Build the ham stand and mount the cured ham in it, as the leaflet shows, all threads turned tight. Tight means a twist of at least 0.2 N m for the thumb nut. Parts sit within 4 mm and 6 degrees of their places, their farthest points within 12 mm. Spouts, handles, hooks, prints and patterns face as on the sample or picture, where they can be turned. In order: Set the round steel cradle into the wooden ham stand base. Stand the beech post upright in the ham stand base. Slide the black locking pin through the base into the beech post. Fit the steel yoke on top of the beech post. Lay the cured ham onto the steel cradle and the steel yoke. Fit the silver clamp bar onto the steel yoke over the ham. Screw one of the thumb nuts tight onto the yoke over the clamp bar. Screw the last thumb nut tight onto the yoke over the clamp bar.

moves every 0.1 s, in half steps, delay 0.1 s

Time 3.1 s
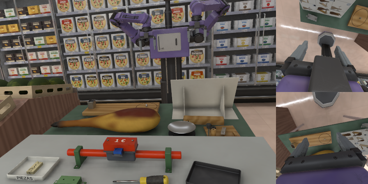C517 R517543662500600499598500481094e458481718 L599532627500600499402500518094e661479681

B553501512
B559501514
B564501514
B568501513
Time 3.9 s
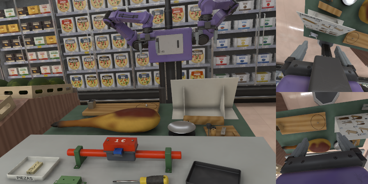C517 R517543604500600500599500489094e454481655 L602532576500600500401500510094e658479635

B567501514
B563501513
B557501512
B551501511
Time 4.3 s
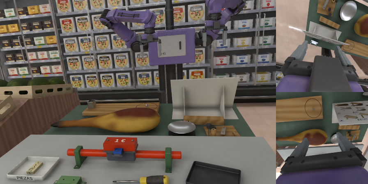C517 R518543578500600500600500493094e453481631 L604532553500600500400500507094e659479618

B543500509
B534500506
B525500505
B515500504
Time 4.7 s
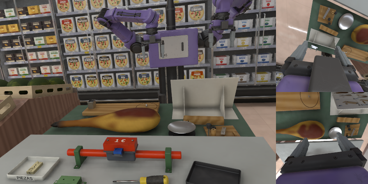C517 R520543556500600500600500496094e454481607 L607533534500600500400500504094e659479599

B506500503
B501500508
B499500519
B499500532
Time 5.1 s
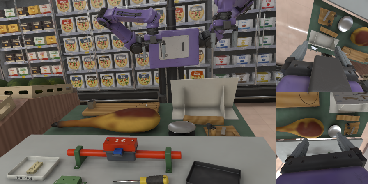C517 R521543554500600500600500498094e455481603 L608532533500600500400500502094e660479600

L504502500 B500500545
R505500498 B501500556
R505500498 B500500564
L504500502 B500500571
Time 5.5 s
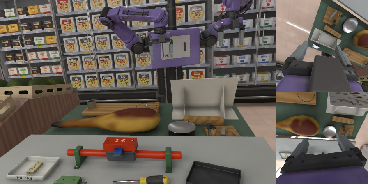C517 R533543550500600500600500509094e461481592 L622532539500600500400500491094e666479611

B500500576
B500500579
B500500580
B500500578
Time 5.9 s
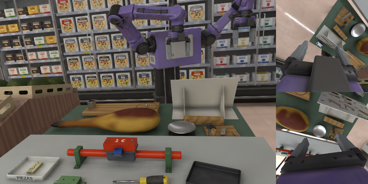C517 R559543547500600500594500533094e481481567 L648532558500600500406500467094e673479642

B500500575
B500500569
B500500561
B500500551
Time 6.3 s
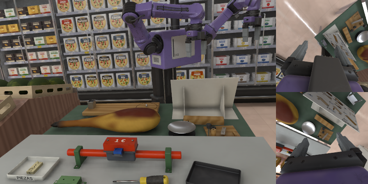C517 R580543549500600500586500550094e496481556 L665533577500600500414500449094e673479660

B500500540
B500500528
L497498497 B500500515
R496500498 L497498497
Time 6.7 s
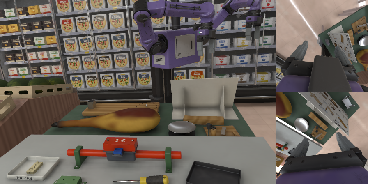C517 R592543552500600500580500561094e509481549 L673532591500600500421500439094e672479675

hold
hold
hold
hold
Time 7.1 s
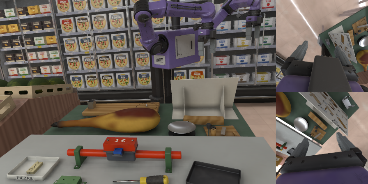C517 R593543552500600500579500561094e509481548 L673532591500600500421500438094e671479675

hold
R500502500497506501500
R499506497492512503500
R499512493485522505500
